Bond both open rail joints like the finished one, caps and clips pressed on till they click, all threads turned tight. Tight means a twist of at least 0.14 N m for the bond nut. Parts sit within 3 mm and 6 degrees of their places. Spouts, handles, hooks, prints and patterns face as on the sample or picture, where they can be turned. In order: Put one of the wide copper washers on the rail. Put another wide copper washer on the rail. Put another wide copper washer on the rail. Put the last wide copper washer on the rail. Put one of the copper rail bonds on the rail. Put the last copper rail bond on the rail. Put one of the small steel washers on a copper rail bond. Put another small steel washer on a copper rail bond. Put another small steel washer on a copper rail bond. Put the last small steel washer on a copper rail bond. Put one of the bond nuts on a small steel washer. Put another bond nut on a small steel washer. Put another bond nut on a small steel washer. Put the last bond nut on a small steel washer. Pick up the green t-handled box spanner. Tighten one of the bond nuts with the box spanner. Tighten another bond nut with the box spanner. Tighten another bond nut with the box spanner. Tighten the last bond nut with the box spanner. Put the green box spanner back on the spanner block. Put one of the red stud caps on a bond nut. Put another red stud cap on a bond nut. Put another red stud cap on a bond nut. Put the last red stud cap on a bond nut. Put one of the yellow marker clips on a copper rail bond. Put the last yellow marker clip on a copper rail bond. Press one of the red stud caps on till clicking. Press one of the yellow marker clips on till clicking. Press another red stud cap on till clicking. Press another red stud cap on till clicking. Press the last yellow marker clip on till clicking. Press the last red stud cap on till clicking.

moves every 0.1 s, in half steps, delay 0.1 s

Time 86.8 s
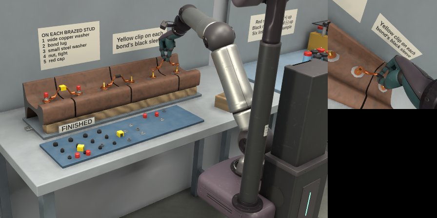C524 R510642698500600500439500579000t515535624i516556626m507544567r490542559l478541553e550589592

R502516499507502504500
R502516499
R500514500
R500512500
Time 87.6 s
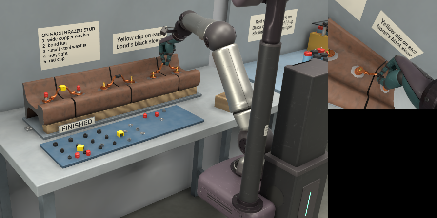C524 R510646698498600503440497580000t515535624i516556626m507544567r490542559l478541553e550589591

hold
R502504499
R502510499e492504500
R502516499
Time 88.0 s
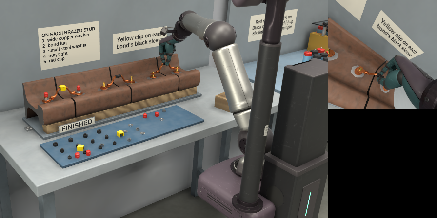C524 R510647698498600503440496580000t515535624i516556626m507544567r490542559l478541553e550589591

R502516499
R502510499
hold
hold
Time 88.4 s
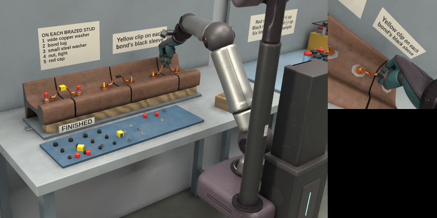C524 R510649698498600503440497580000t515535624i516556626m507544567r490542559l478541553e549589591

hold
hold
Rt500505498i501494498
Rt500502499i500498499
Rt500499500i500501500
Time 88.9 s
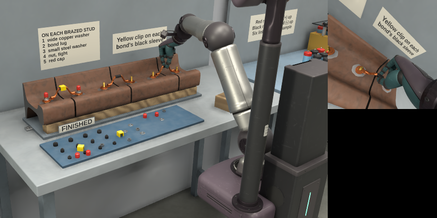C524 R510649698498600503440497580000t515535624i516556626m507544567r490542559l478541553e549589591

Rt500497500i499503500
Rt500495500i499505500
Rt500491500i499511499m500500502r500500502l500500502
Rt500494500i499509500m500499504r500500503
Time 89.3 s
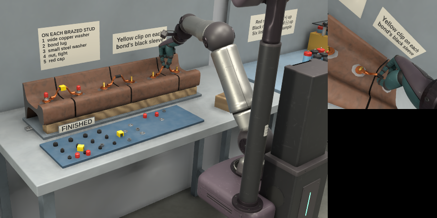C524 R510649698498600503440496580004t515532624i516559626m507544567r490542559l478541553e549589591

Rt500497500i500505500m500498504r499501504
Ri500501500m500499504r500500502l500500502
Rr500500502
Rl500500502
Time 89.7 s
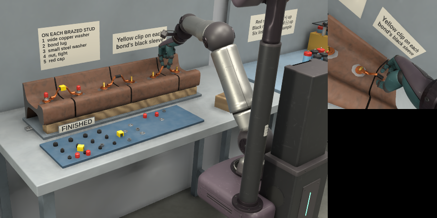C524 R510649698498600503440496580013t515526624i515567626m507542572r490542563l478541556e549589591

Rm499501502r500500502
Rr500499501l500500501
Rr500499501
Rr500499501l501499501
R501496498
R501488498r500499501
R501482498l500499501
R502478499
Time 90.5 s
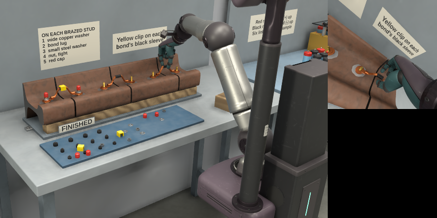C524 R510649698498600503440497580014t515526624i515567625m506543574r490541565l479540559e549589591

R502480501
hold
hold
R502498499
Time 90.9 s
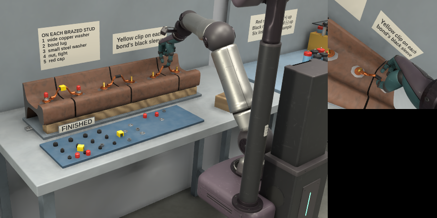C524 R510646698498600503440496580014t515526624i515567625m506543574r490540566l478539559e549589591

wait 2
Ri500501500
Rt500492502i499510502
Rt500479502i499523502
Rt500468500i500532499
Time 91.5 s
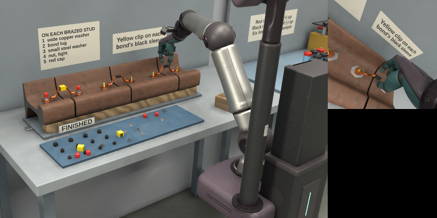C524 R510646698498600503440497580022t515522626i515574627m506543574r490540566l478539559e549589590

Rt500470497i501527496
hold
hold
Ri500505498
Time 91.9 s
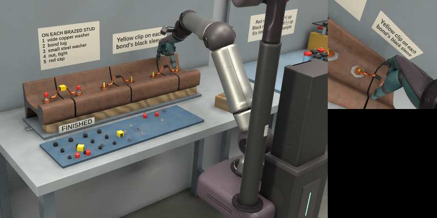C524 R510646698498600503440497580068t515490624i515602625m506543574r490540566l478539559e549589590

Ri500505498
R499492496t500510501i500490500
R496480484500496500500t500511501i500489500
R488468461500492500500t500513500i500489499
R476464431500488500500t500510495i500489488
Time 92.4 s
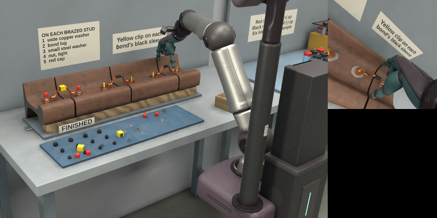C524 R510645698498600503440497580057t515496624i515593626m506543574r490540566l478539559e550588590

R465468403498484499500t500512489i501488482
R459476387498482499500t501512484i501490485
R457484378498480499500t501511487i501491493
R456492375498480499500t501512492i501491499
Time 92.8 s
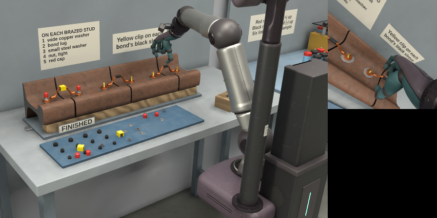C524 R505640684498600503434497575034t516512614i516578609m506543574r490540566l478539559e553583580

R454498375498482499500t501510497i501495500
R454506375498482499500t500504499i500496500
R456512375499482498500i500498500
R456518375501480498500t500499500
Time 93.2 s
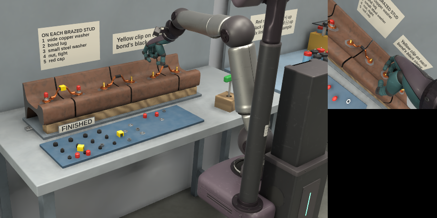C524 R497639663498600502426498567018t517524606i517570608m506543574r490540566l478539559e561579568

R455522377500480500500t501502500
R455530377498480499500t500501499i500498499
R459538380498480499500t500502500i500500499
R460548383498480499500
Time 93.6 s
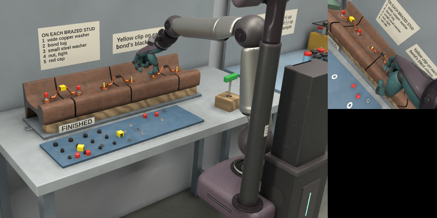C524 R489643643499600502419498558017t517524606i517568608m506543574r490540566l478539559e569576561

R462560390498482499500i500501500
R464574399498482499500
R468588414498482499500
R477598433498482499500
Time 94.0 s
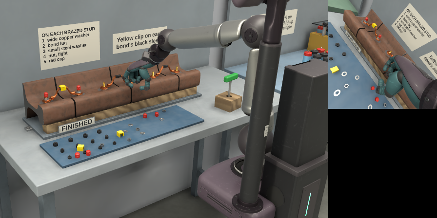C524 R482652624499600501413499549016t517525606i517569607m506543574r490540566l478539559e573576559

R485596456500484500500
R494582476500488500500
R500558492e469504506
R503532497
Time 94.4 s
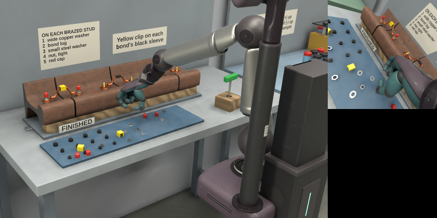C524 R478668615500600501409500541016t517525606i517569607m506543574r490540566l478539559e568576560

hold
hold
hold
hold
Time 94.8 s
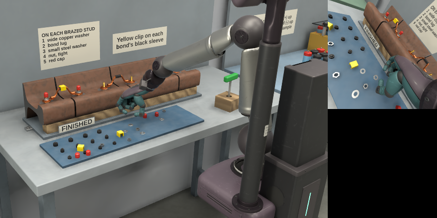C524 R479673615500600500408500540016t517525606i517569607m506543574r490540566l478539559e566577560

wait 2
R502514501
R502530501
R502546501
R503550503498500499500
R504544501
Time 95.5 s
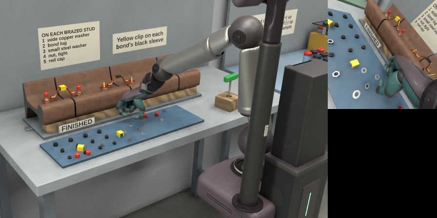C524 R478676615500600500408500540016t517525606i517569607m506543574r490540566l478539559e564577561

R504534501
R502520499
hold
hold
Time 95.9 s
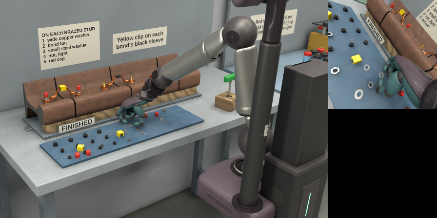C524 R479683615500600500408500540015t517525606i517569607m506543574r490540566l478539559e560578564

Ri500500501
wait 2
Rt501505500i500496501
hold
Ri501495501
Ri500495500
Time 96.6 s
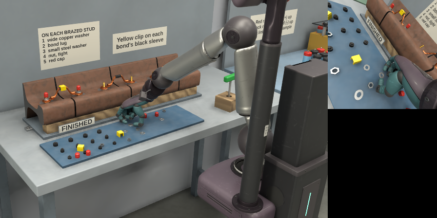C524 R478683615500600500408500540012t517529606i517567608m506543574r490540566l478539559e560578564

Rt500501500i501495500
Rt500497500i501495500
Rt500496500i501495500
Ri500495500
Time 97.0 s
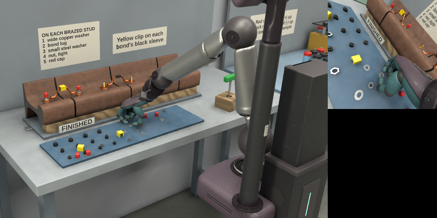C524 R478683615500600500408500540008t518530606i518563607m506543574r490540566l478539559e560578564

Ri500495500
Ri500495500
hold
Ri501495500
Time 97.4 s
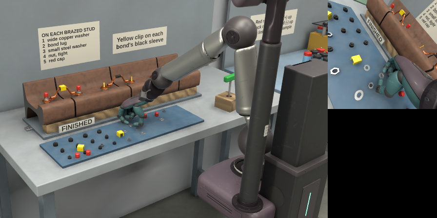C524 R478683615500600500408500540009t518527606i518559608m506543574r490540566l478539559e560578564

Ri501495500
Ri500499500
Rt500503499i500498499m500500499r500500499
Rt500505498i500497498m500500497r500500497l501501497
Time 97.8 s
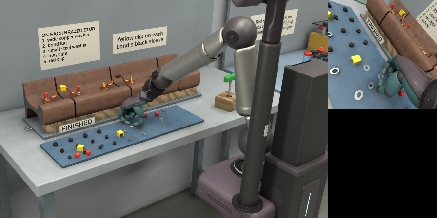C524 R478683615500600500408500540008t518527606i519556608m506543574r490540566l478539559e560578564

Rt500505499
Rm500500497r500500497
Rm500500497r500500497l500500498
Rt500502498m500500497l500500498
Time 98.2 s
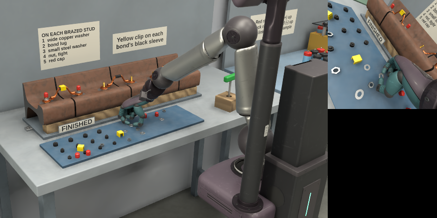C524 R479683615500600500408500539006t518529607i518558608m506543571r490540563l479540557e560578564

Rm500500497r500500497l500501498
hold
R502502501m500500497r500501498l500501498
R502494501
R502482501
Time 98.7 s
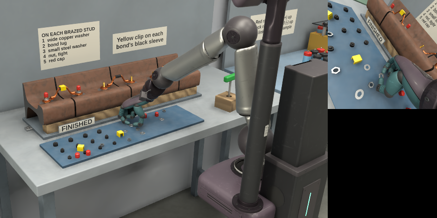C524 R479683615500600500408500539006t518529607i518558608m506543567r490540559l478541554e560578564

R501458502m500501499r500501499
R498430506i501496498
R489402516t500500499m500501501
R480386528500498500500m500500502r499500501l501500501
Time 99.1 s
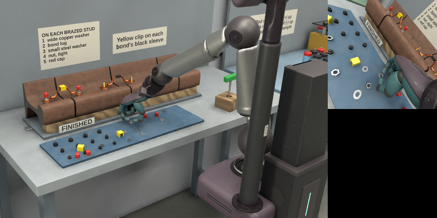C524 R478678615500600500408500539006t518529607i518558608m506544565r490542558l478541553e563577562

R466382547m500500502
R453388564t499501499m500500502r500500502l500499502
R440404581
R431422591
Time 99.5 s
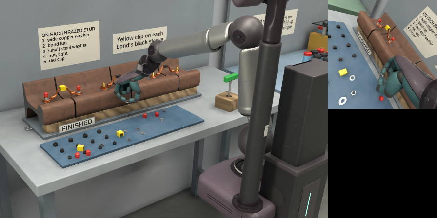C524 R473659622500600500408500539007t518529607i519557608m506544567r490542559l479541554e564577561

R424444601e403538550
R421462605502498501500e396548560
R421486605
R427504596
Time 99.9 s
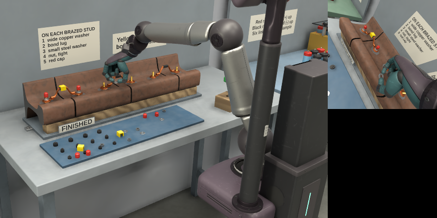C524 R461648638501600499408501539007t517529607i519557608m506544567r490542560l478540555e549582569

R447524570t500502499
R469534543t500503499i500496498
R486528519m500500499r500500499l501501499
hold
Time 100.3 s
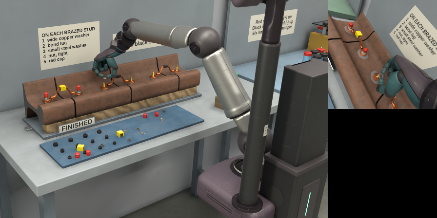C524 R450651651501600500407501538007t517529607i519557608m506544567r490542560l478540555e537591579

Ri501495498m500500498r500500498l500501498
hold
hold
Rm500500499r499501499
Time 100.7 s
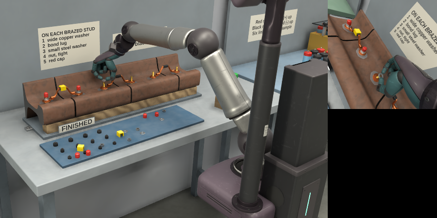C524 R450653652500600500407500538006t517530607i518557608m506544566r490542558l478541553e536592580

Ri501495497
hold
hold
R503506503
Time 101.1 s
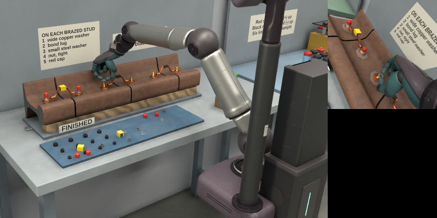C524 R449653652500600500407500538006t517530607i519557608m506544565r489542558l478541553e536592580

R502516507
R500526506
R501528502
R502526501
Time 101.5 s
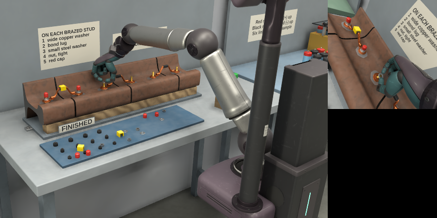C524 R449656653500600500407500538006t517530607i519557608m506544565r489542558l478541553e536592581

R504522499
R502514501499502502500
hold
hold
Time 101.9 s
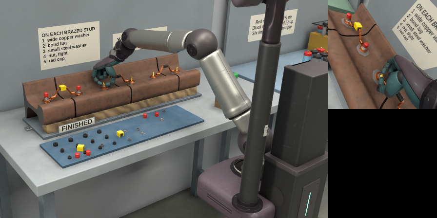C524 R449659653500600500408500538006t517530607i519557608m506544565r489542558l478541553e535593581

R504498499500500500500
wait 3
R502498501i501496498
Rt500501499i500499499
Rt500499500i500501500
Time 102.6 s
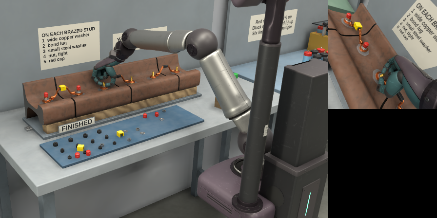C524 R449659653500600500408500538006t517530607i519557608m506544565r489542558l478541553e535593581

Rt500496501i500503500
Rt499494500i499505500
Rt499492500i498513499m500499504r500498503l501498502
Rt500497499m500500506r500498504l500499504
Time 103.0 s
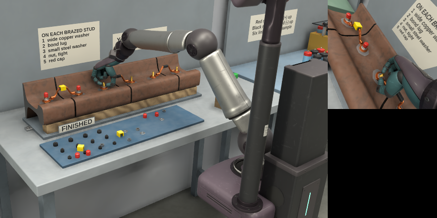C524 R449659653500600500408500538011t517526608i518560608m506544565r489542558l478541553e535593581

Rm500500506r500499503
Ri500502500m500500505r500500502l500500503
Rm500500504r500500502
Rl501500502
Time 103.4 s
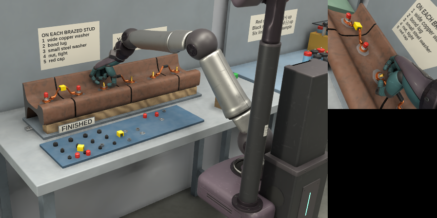C524 R449660653500600500408500538020t517523607i517571607m506544572r490541561l478540557e535593581

Rr500500502
Rr500500502
Rr500500502l500500501
Rr500500502
hold
Rl501499501
R502488499t500502499i500499499l501499500
R502470499500498500500t500504499i500496499m500500498r500500498l501500498
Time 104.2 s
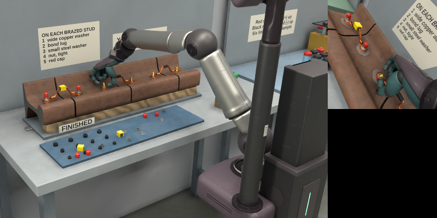C524 R449660653500600500408500538019t517523607i517571608m506544574r490541566l478540559e535593581

R511450497500494500500t500501500i500499500m500499500r501500500l501500500
R526434491500490500500t500503500i500498500m500500499r500500499l500500499
R553434482500484500500t500499500i500501501m500500501r500500501l500500501
R582446467500478500500t500501500i500498500
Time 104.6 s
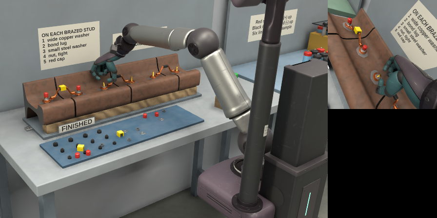C524 R450653652500600500407500536016t517525606i517569607m506543573r490540565l479539559e537591581

R605470459500476500500t500499500i500500501m500500501
R619492452500474500500
R622512451500474500500
R621524453498474499500
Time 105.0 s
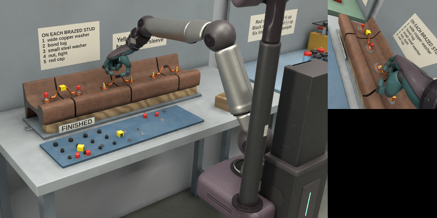C524 R465647647500600500403500524015t517526606i517568608m506543574r490540566l479539559e550584577

R617532452498474499500
R617540454498474499500
R615548453500474500500
R612556457500474500500
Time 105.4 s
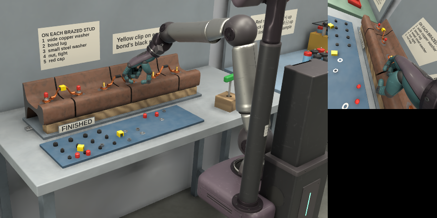C524 R485652639500600500400500509016t517525606i517569608m506543574r490540566l479539559e564578571

R603564460500474500500
R589574465498474499500
R568574471498478499500
R542568483
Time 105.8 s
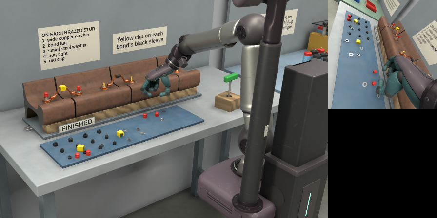C524 R502662632500600500400500494016t517525606i517569608m506543574r490540566l479539559e571577567

R521548491500492500500e485504510
R507528498
R502510499
hold
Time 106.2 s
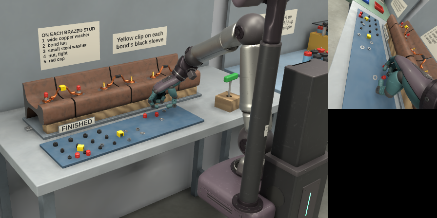C524 R507672630499600500401499487016t517525606i517569608m506543574r490540566l479539559e569577569

hold
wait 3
R502516499
R502532499
R501548498501500498500
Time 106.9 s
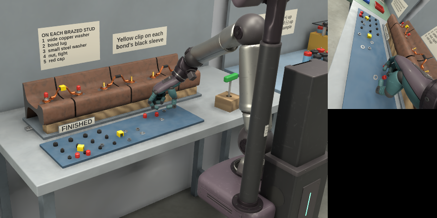C524 R507672630500600500401500487016t517525606i517569608m506543574r490540566l479539559e569577569

R500550500
R502544501
R502534501
R502520499
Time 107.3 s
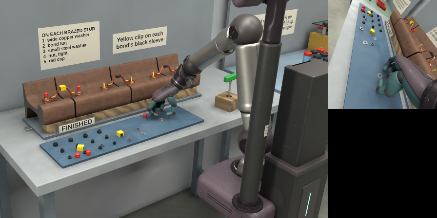C524 R507681630501600500401501487016t517525606i517569608m506543574r490540566l479539559e566578572

hold
hold
R502502499
hold
hold
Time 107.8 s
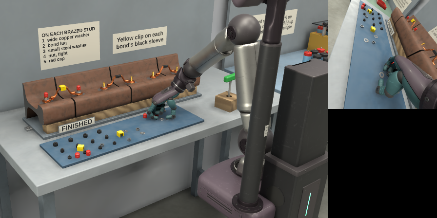C524 R507683630500600500401500487016t517525606i517568607m506543574r490540566l479539559e565579574

Rt501505500i501495500
hold
hold
Rt500502500i500496501
Ri500496501
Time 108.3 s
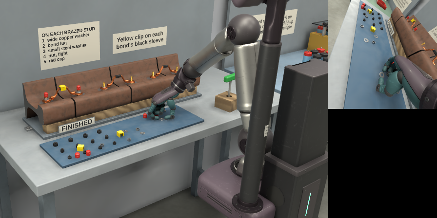C524 R507683630500600500401500487009t518530606i518564607m506543574r490540566l479539559e565579574

Rt500502500i500496500
Rt500503500i500495500
Rt500503500i501495500
Rt500503500
Rt500500499i500498499
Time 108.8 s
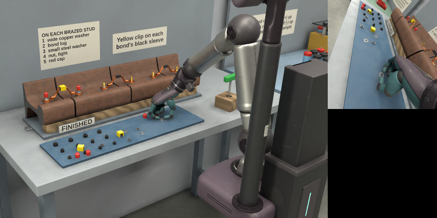C524 R507683630500600500401500487005t518532607i518561608m506543574r490540566l479539559e565579574

Rt500503498i500496498m500500497r500500497l500500498
hold
Rt501504498m500500497r500500497l501500497
Rm500500497r500500497
Rm500500497l501501498
